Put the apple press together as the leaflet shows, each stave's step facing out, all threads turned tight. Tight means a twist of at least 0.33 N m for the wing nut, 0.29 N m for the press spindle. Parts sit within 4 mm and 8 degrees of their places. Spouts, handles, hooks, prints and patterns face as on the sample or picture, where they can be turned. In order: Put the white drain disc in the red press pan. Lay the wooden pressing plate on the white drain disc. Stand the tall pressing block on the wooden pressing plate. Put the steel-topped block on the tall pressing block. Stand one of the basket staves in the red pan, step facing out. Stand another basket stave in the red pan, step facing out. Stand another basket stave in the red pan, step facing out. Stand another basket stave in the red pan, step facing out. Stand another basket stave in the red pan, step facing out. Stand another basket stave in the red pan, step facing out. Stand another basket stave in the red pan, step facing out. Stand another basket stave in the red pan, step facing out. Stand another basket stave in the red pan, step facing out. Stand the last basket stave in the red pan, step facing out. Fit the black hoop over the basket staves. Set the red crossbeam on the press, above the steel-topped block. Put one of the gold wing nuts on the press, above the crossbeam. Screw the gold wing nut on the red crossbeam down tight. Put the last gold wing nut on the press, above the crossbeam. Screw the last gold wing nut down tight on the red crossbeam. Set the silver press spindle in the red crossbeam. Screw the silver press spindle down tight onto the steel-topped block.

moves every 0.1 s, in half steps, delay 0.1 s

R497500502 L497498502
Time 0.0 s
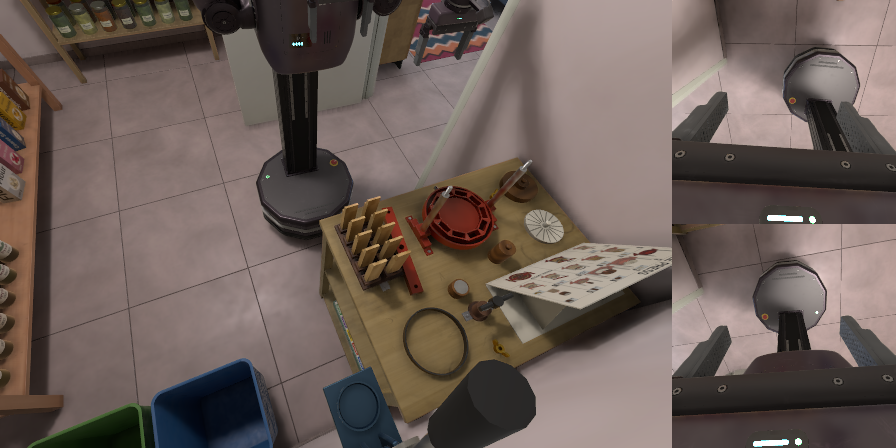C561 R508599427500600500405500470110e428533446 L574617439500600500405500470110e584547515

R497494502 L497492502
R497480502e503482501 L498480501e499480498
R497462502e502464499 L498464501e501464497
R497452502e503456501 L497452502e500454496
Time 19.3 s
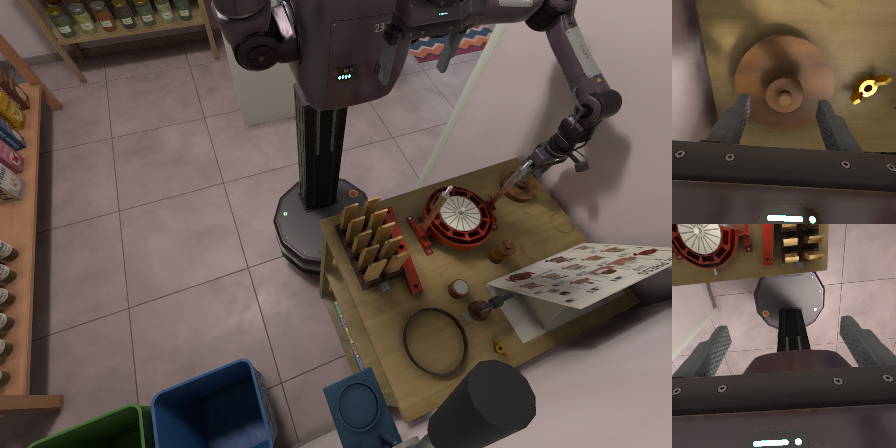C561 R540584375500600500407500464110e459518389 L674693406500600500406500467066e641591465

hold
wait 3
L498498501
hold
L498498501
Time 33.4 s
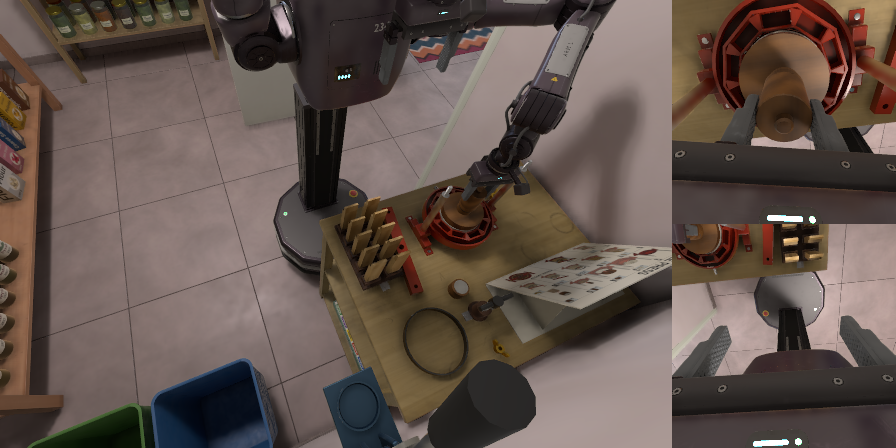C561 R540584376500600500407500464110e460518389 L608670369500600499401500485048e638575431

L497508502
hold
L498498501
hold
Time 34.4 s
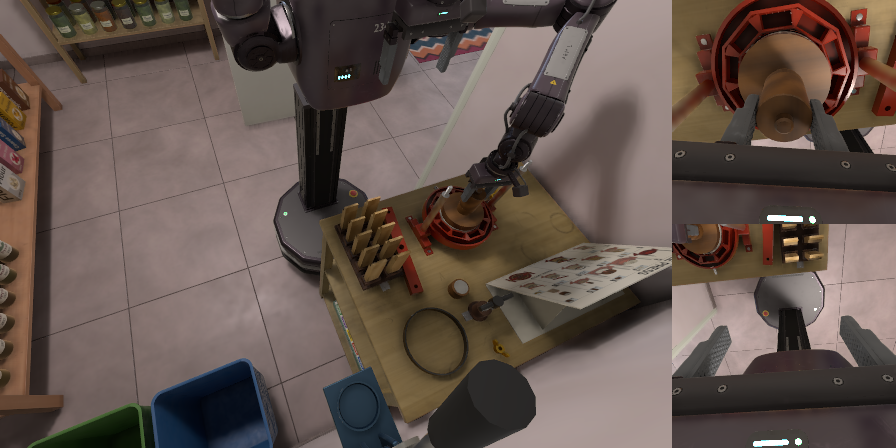C561 R540584376500600500407500464110e460518389 L608671369500600500401500485048e638576431

hold
hold
hold
hold
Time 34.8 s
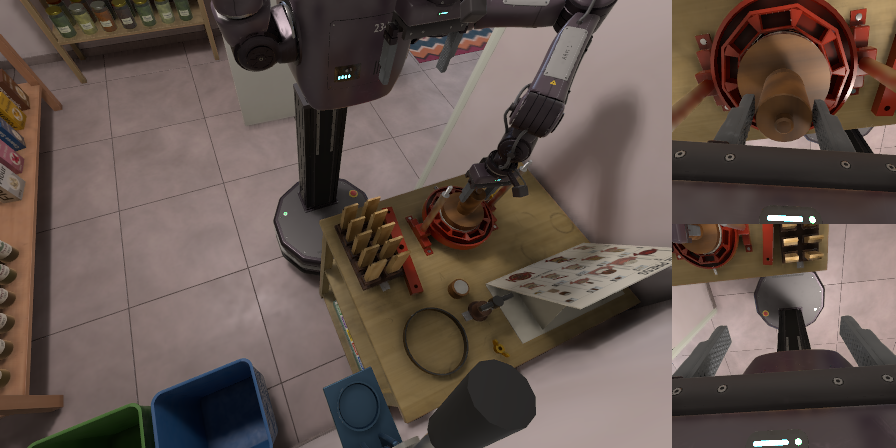C561 R540584376500600500407500464110e460518389 L608671369500600500401500485064e638576430

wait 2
L498496501
L498480501
L497462502
L497450502
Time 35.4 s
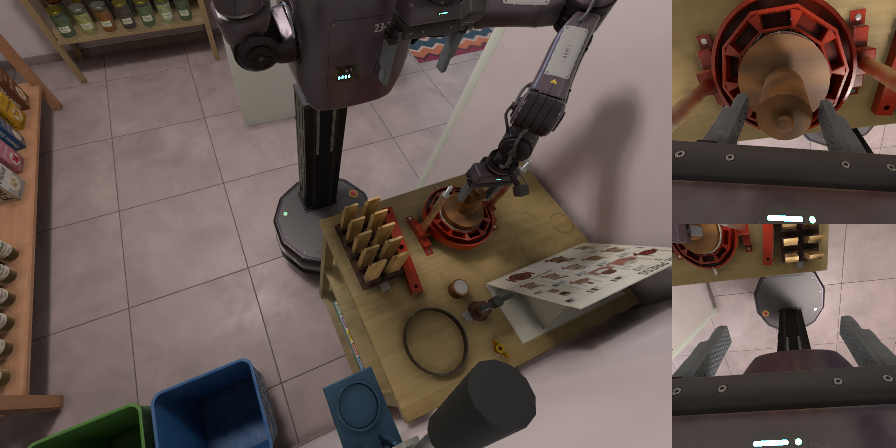C561 R540584376500600500407500464110e460518389 L608670369500600500401500485069e638576431

L497448495500500500503e493472500
L495462470e484470472
L494482442
L489510421502498499500
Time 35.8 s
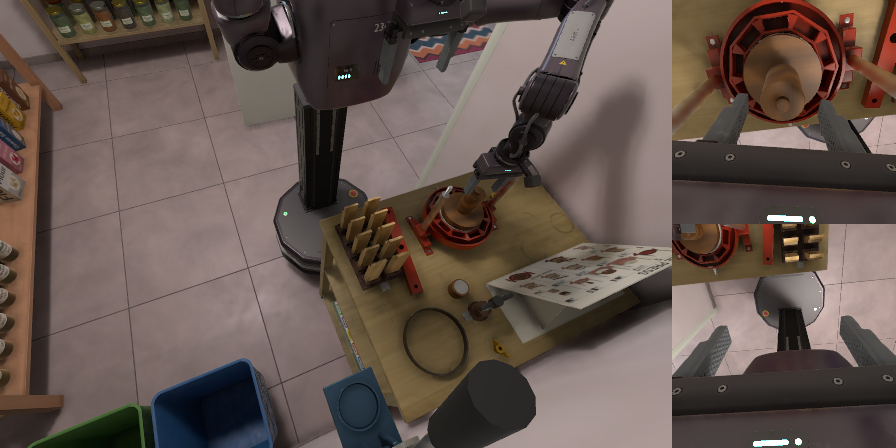C561 R540584376500600500407500464110e460518389 L607660366500600499401500485069e637570430

L488534408
L488550405500498500500
L488556408e451528410
L488560412e443530413
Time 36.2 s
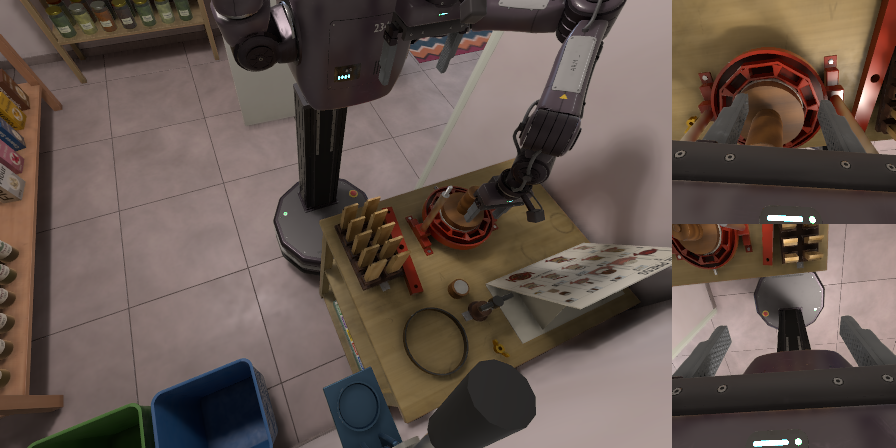C561 R540584375500600500407500464110e460518389 L606666346500600501401500483073e629572412

L487562413499498498500
L482564414
L481564415497498499500
L483564425
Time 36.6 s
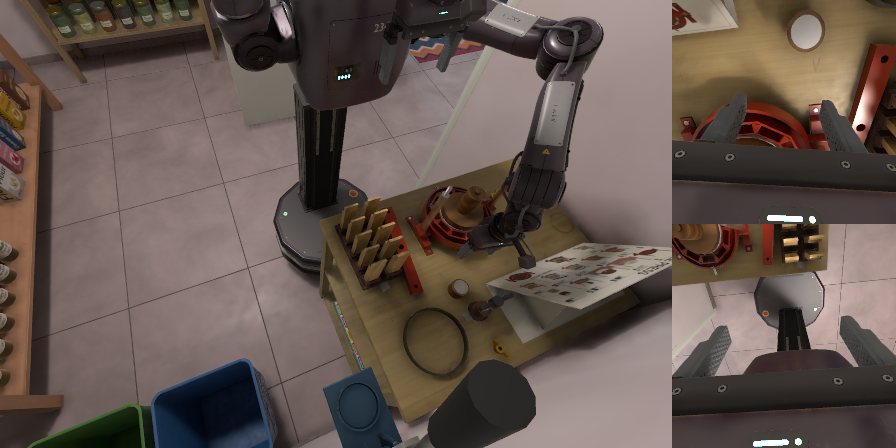C561 R540584376500600500407500464110e460518389 L603680327500600501402500482072e616581393

L488564441
L492552465
L496536486
L502518499
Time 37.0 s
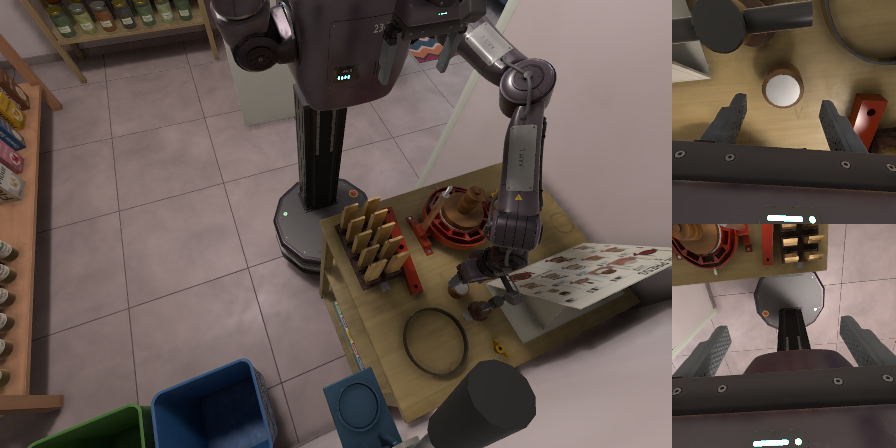C561 R540584375500600500407500464110e460518389 L599694313499600501402500482072e600593382

hold
hold
hold
hold
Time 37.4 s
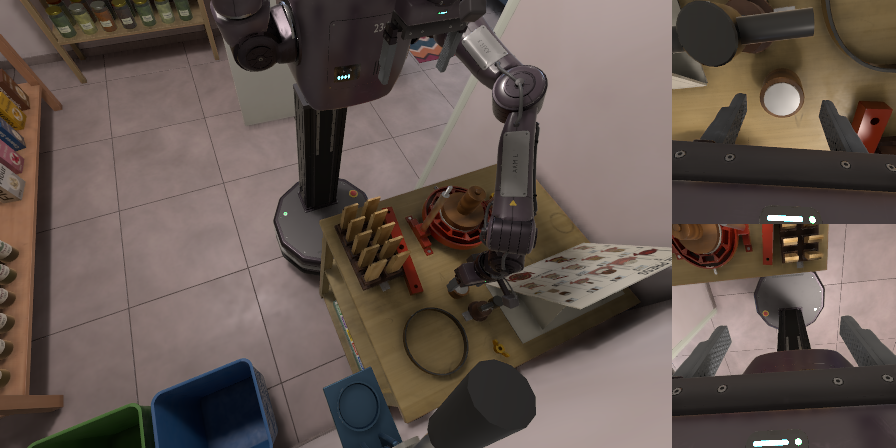C561 R540584376500600500407500464110e460518389 L600696313500600500402500482072e599595382

hold
hold
L499498506
hold
hold
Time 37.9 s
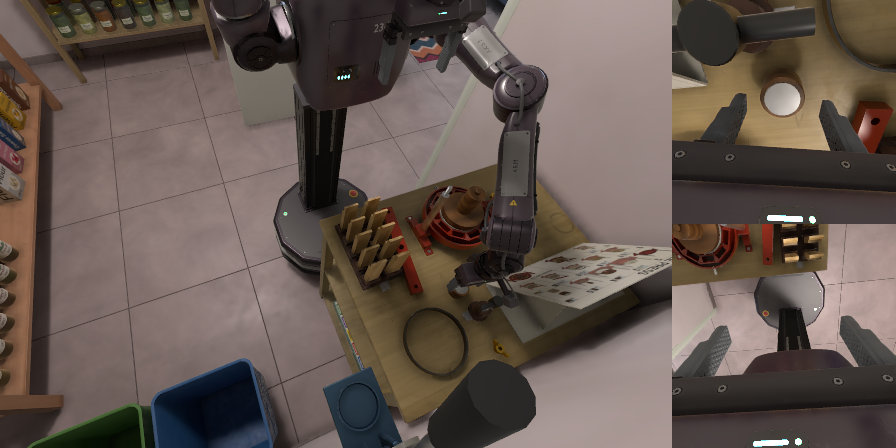C561 R540584376500600500407500464110e460518389 L600696313500600500402500482072e599595382

hold
L499520506
L502540506
L500544504
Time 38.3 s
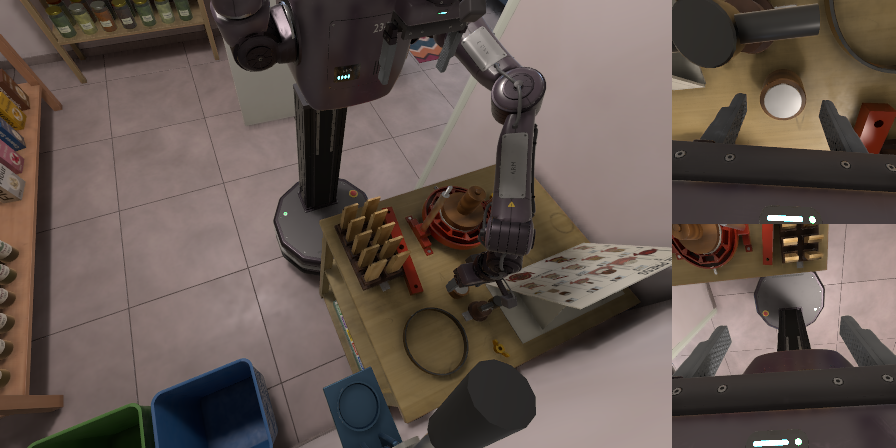C561 R540584376500600500407500464110e460518389 L600700313500600500402500482072e599597382

L499538503500500500460
L498524504500500500460
L498506504500500500460
hold
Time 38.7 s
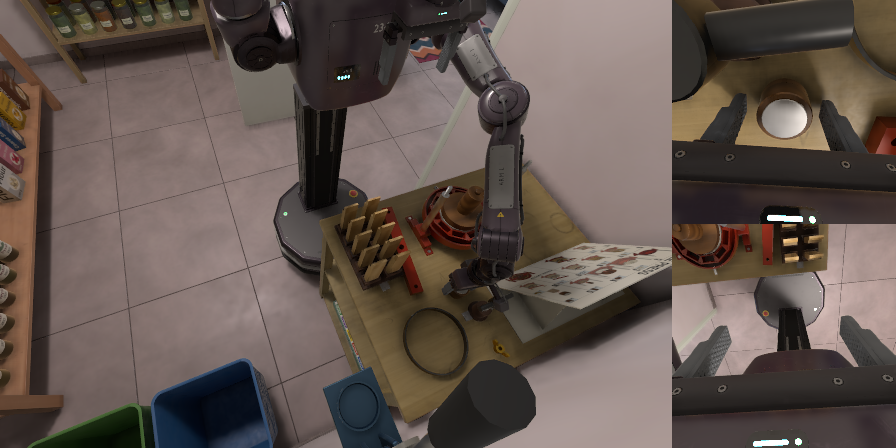C561 R540584375500600500407500464110e460518389 L600707313500600500402500482070e595603381

L498498504500500500460
L499498503500500500460
L499498503500500500490
L499498503500500500490
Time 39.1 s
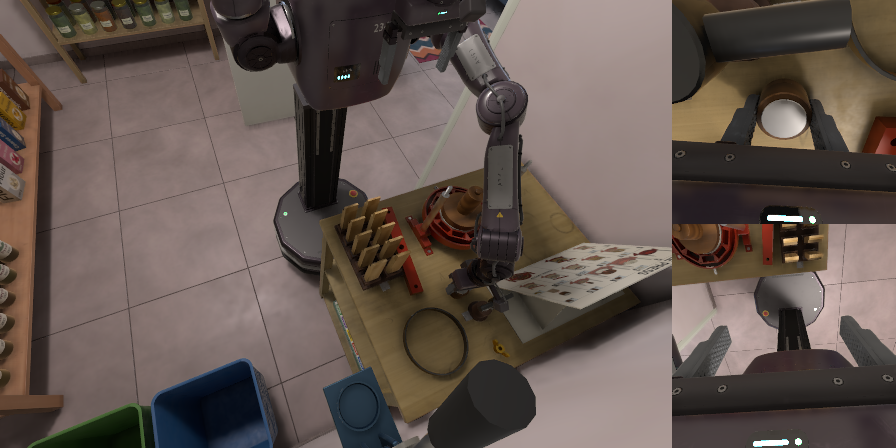C561 R540584376500600500407500464110e460518389 L600707313499600501402500482048e594604381

L498498504500500500490
hold
L499498506
hold
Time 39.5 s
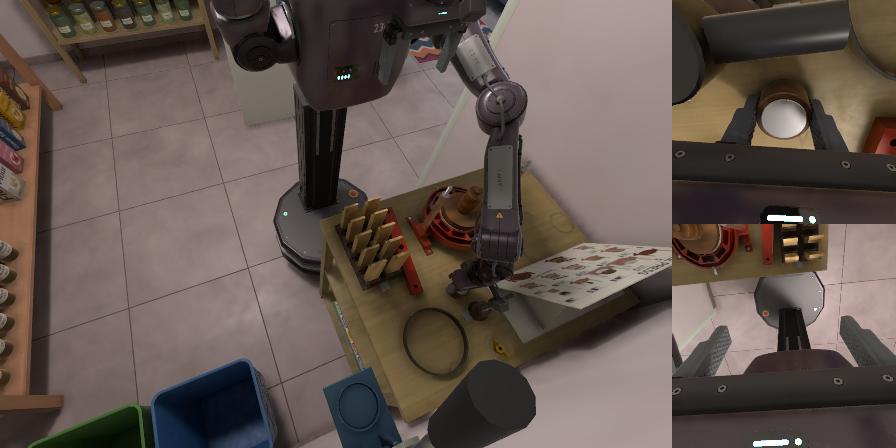C561 R540584376500600500407500464110e460518389 L600707313500600501402500482048e594604381

L499494506
L499476510
L501454521500502500500
L505432544500508500500
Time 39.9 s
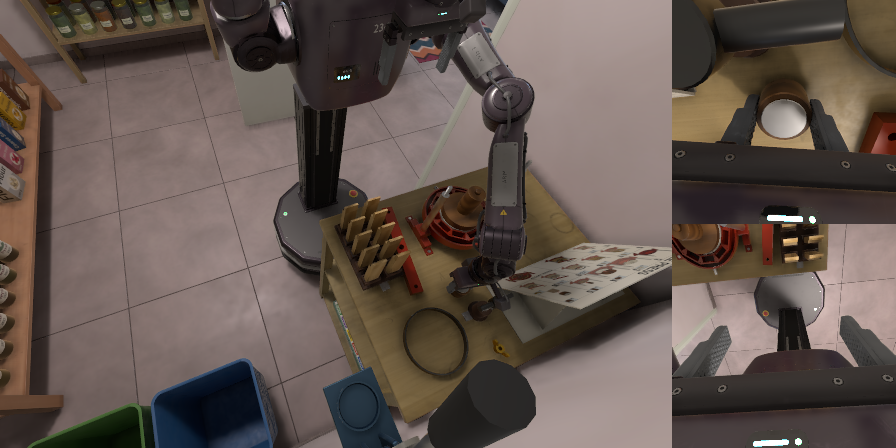C561 R540584375500600500407500464110e460518389 L600704314500600501402500482048e596602382

L507418567500512500500
L509410580500514500500
L509412587500514500500
L508414590500514500500
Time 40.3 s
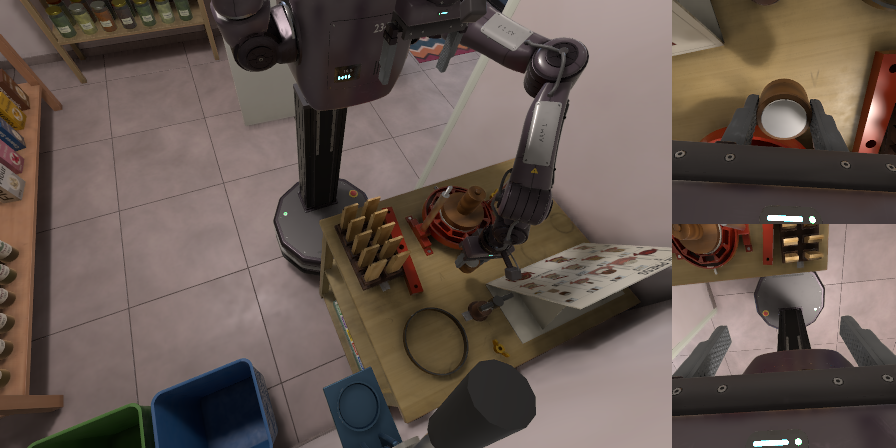C561 R540584376500600500407500464110e459518389 L602686328500600499400500491048e616587393

L508416590503514501500e556448576
L509414587503514501500e543450574
L509414587503514501500e536450577
L509414587502512499500e528448580
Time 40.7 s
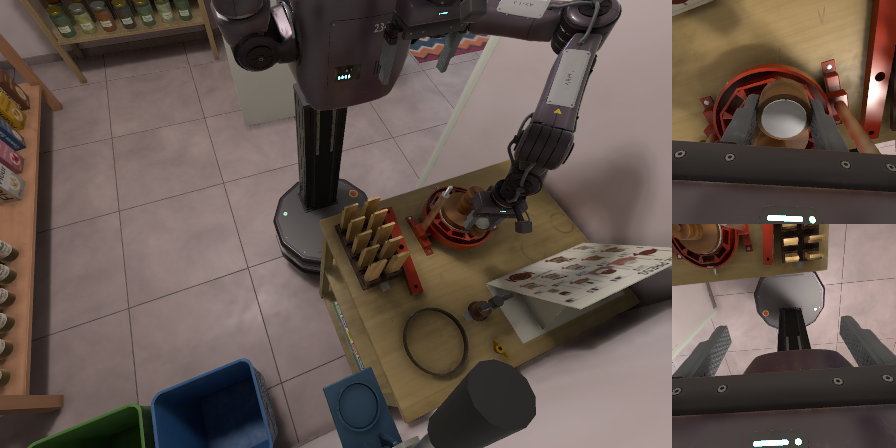C561 R540584376500600500407500464110e460518389 L605667347500600499400500502048e629575411

L509420587502512499500e521450580
L507448584503512501500e518472572
L502480573503510501500e518494560
L502510547
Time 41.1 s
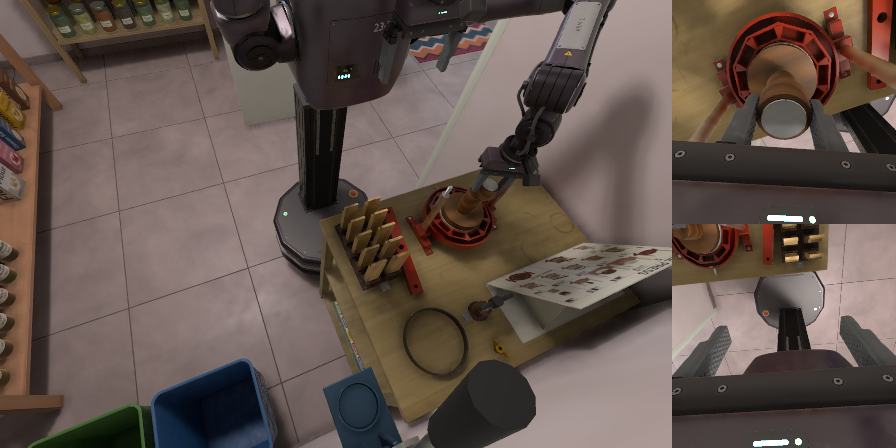C561 R540584376500600500407500464110e460518389 L607654363500600499400500510048e635566429

L500526519502502499500
L498520504500502500500
L497506502
hold
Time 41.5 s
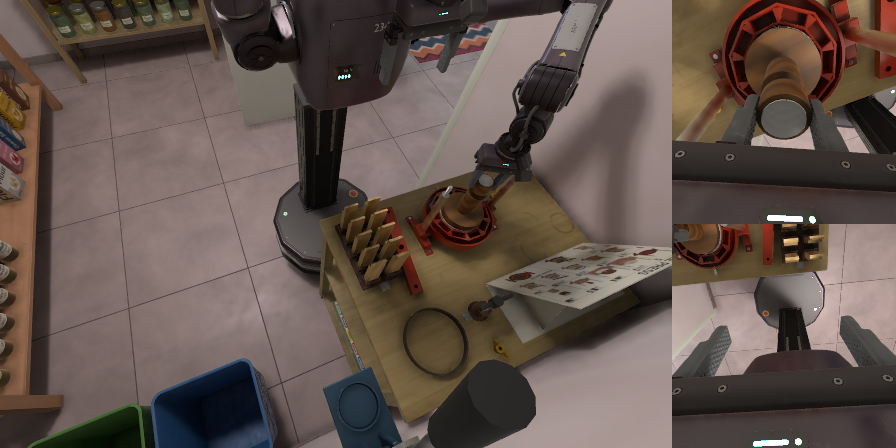C561 R540584375500600500407500464110e460518389 L607658369500600500401500513048e637568433

hold
hold
hold
L496500498
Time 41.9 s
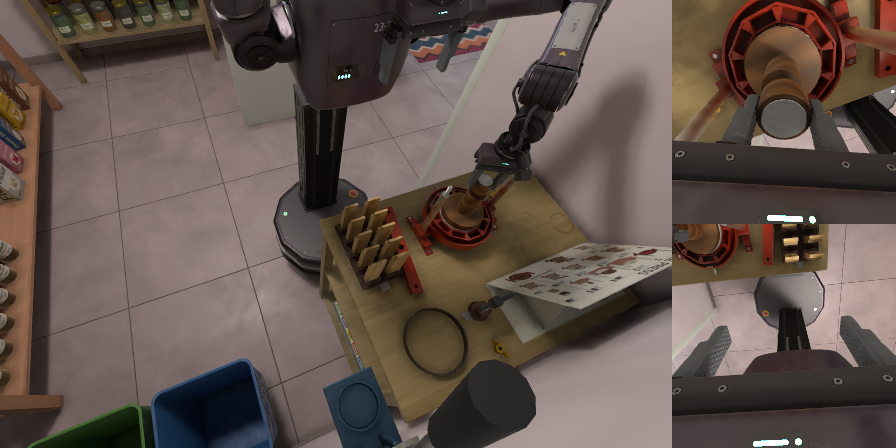C561 R540584376500600500407500464110e460518389 L607658370500600500401500513048e637568434

hold
L497498499
hold
hold
hold
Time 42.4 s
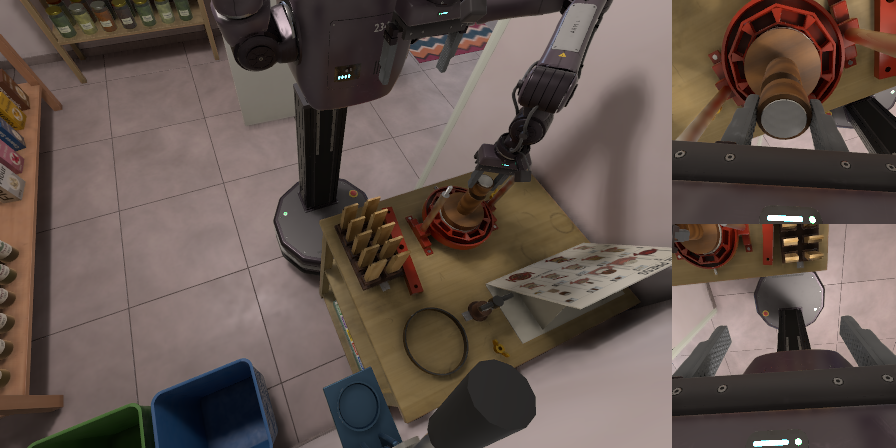C561 R540584376500600500407500464110e460518389 L607658369500600500401500513048e637568433

L498500501
L500504500
L500508500501502502500
L498508501
L497510502
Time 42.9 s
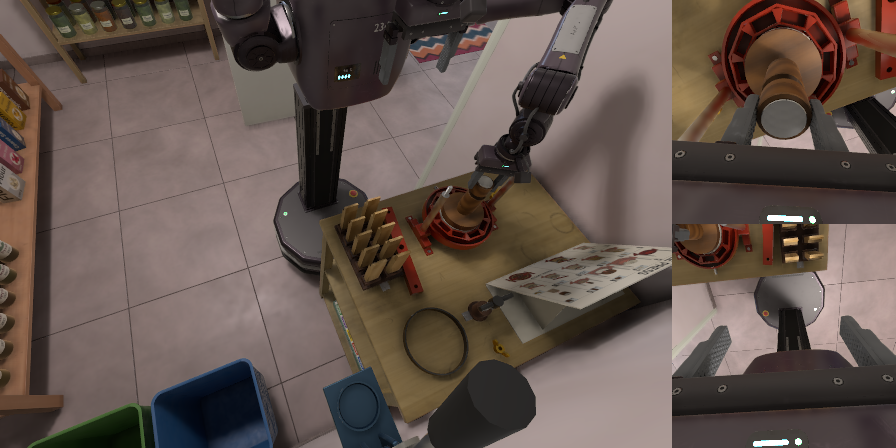C561 R540584376500600500407500464110e460518389 L607659369500600500401500513048e637569433

L497510502
L498510504
L498508501
L498504501
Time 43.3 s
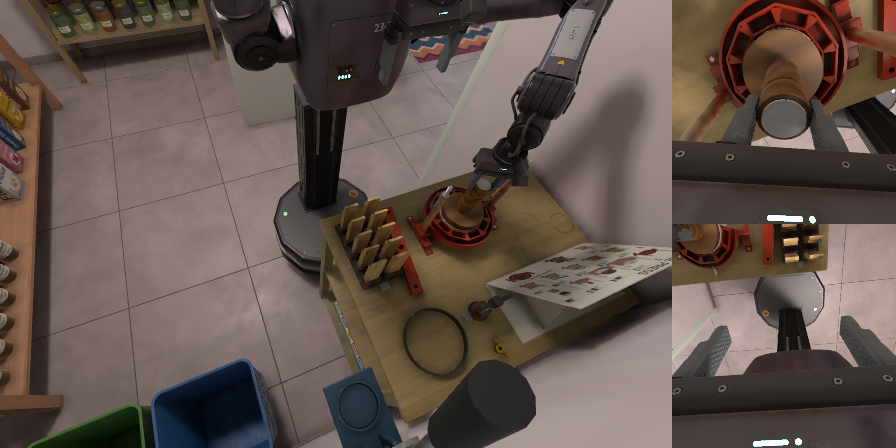C561 R540584376500600500407500464110e460518389 L607662369499600500401499514048e637570433

hold
hold
L498498501
hold
hold
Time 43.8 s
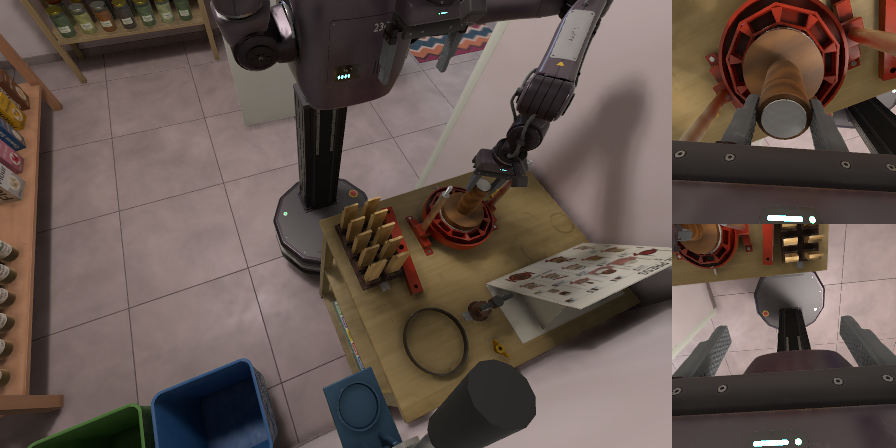C561 R540584376500600500407500464110e460518389 L608662369499600500401499514048e637570432

hold
L498498501500500500522
hold
hold
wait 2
